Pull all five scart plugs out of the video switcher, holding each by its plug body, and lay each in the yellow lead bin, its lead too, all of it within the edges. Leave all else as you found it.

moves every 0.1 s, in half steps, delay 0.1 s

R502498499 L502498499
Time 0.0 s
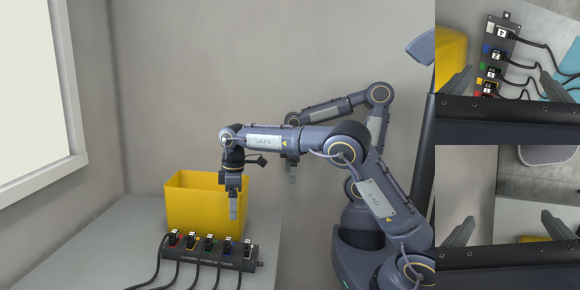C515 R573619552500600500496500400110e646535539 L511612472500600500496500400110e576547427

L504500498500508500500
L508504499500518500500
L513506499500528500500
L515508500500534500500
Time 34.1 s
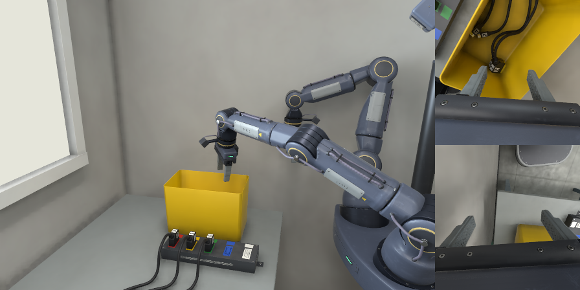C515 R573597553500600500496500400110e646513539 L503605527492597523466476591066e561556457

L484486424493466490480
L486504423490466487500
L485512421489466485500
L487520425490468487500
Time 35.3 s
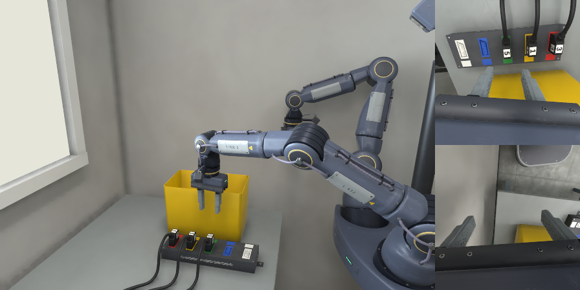C515 R573597552500600500496500400110e646513539 L492624483500600502406499535046e554551435

L500552489496478500500e492518506
L502528495
L503508497
hold
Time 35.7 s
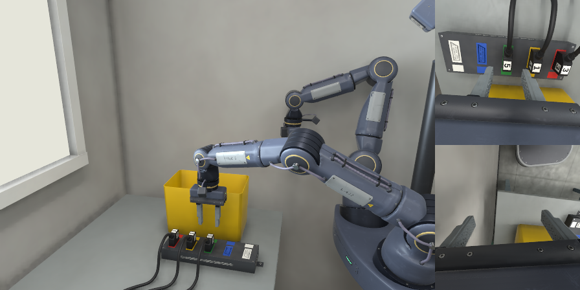C515 R573597553500600500496500400110e646513539 L492631482500600500403500525046e553554435

hold
hold
hold
L500498500
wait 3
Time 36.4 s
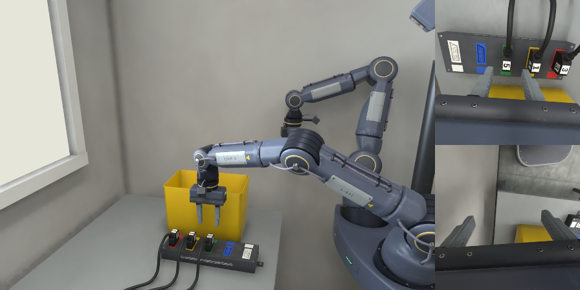C515 R573597553500600500496500400110e646513539 L492631482500600500403500526046e553554436

L504528498500498500500
L505558498
L505574498502498499500
L504568498
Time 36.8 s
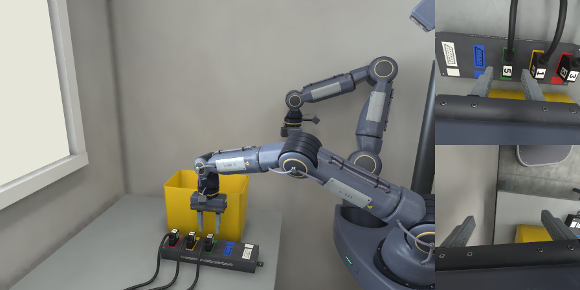C515 R573597553500600500496500400110e646513539 L492642482500600500403500524046e551558436

L504554498
L501538497500500500460
L501520497500500500460
L501506497501500502460
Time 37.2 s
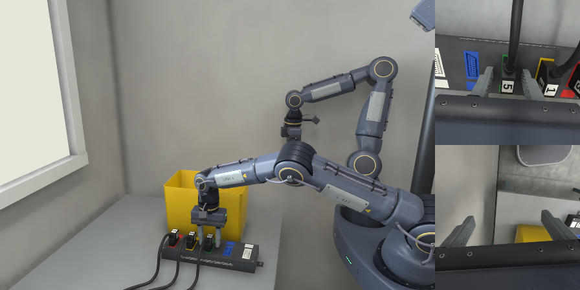C515 R573597553500600500496500400110e646513539 L492651482501600500403501524046e549562437

hold
L502498499500500500466
hold
hold
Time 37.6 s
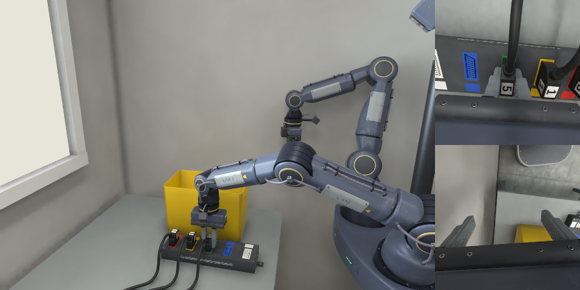C515 R573597553500600500496500400110e646513539 L492651482500600500403500524019e549562437

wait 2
L504490498
L504482498498502501500
L504470498
L504452498500500500500
L504428498
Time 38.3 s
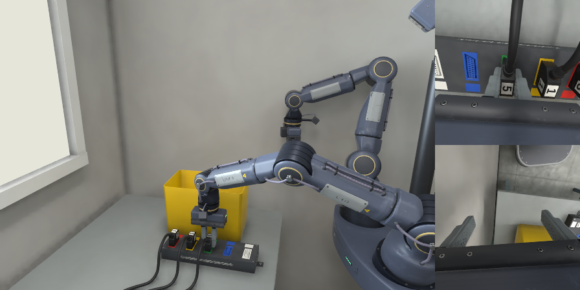C515 R573597553500600500496500400110e646513539 L492649482500600499403500525019e550560436

L501418497503500501500
L495410493510498507500
L490398491519496513500
L488392488523496518500
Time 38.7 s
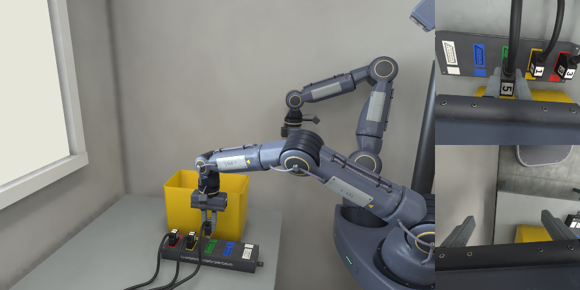C515 R573597553500600500496500400110e646513539 L491630482496600505403495524019e554549430

L486390484527496521500
L490392482526496519500
L492390482526496519500
L492390482525496517500
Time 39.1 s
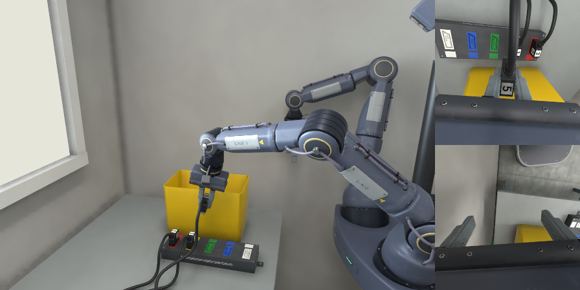C515 R573597552500600500496500400110e646513539 L488606479481595524404477518019e563535417

L494390481527496517500
L496388480527496517500
L497388479527496517500
L498388481527498517500
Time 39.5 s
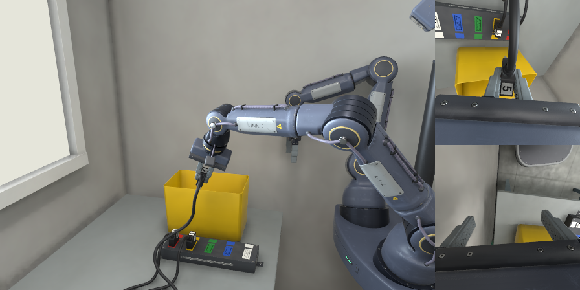C515 R573597552500600500496500400110e646513539 L487582475469585542408462508019e572528405

L501388482526498515500
L504388485526496515500
L506386489529496516500
L508386494528498514500
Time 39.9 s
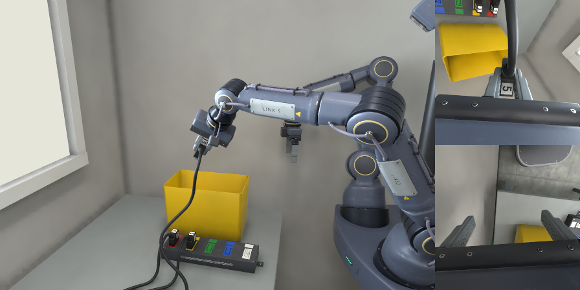C515 R573597552500600500496500400110e646513539 L487558471459571557413451497019e579524397

L509384496526498515500
L513386499526498515500
L515386504528498514500
L517382510528498514500
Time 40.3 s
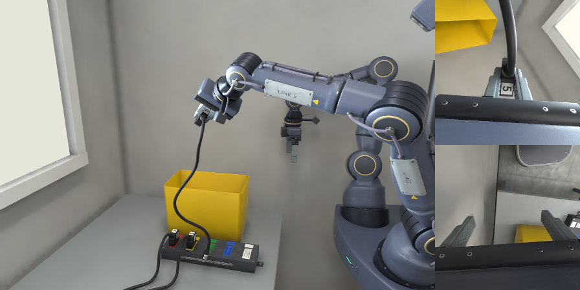C515 R573597552500600500496500400110e646513539 L488536471452555568418445486019e584522394

L520388515528498514500
L522388525528498514500
L526392534525498513500
L527398547524498514500
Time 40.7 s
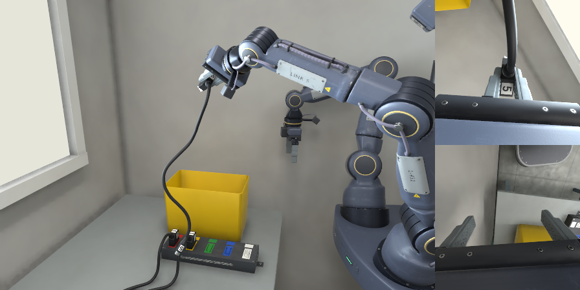C515 R573597552500600500496500400110e646513539 L493508475446532578424441471019e588519395

L529410557523498512500
L531422571520496511500
L532434582517496510500
L535446589518496512500
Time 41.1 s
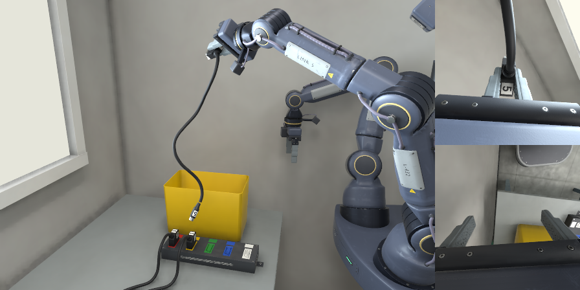C515 R573597552500600500496500400110e646513539 L499489490442515580430441460019e588517403

L536460591518496512500
L538472597516496512500
L536484598513496510500
L535488598514496507500
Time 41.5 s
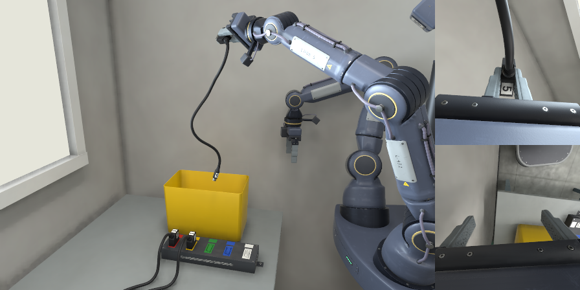C515 R573597552500600500496500400110e646513539 L506482511439500579436441451019e590515414

L532490593513496505500
L532494587511498504500
L528494577509498505500
L523494568508500503500
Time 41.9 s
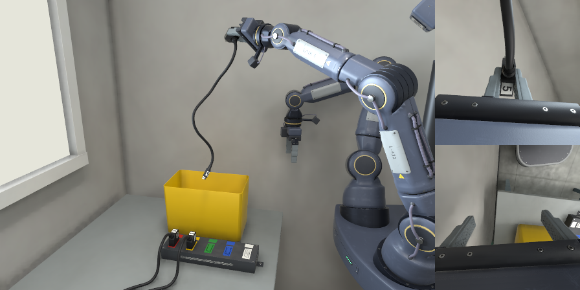C515 R573597553500600500496500400110e646513539 L513481531438491578439444445019e594515429

L521494558505500502500
L518496547505500502500
L517496538
L511496526503500501500
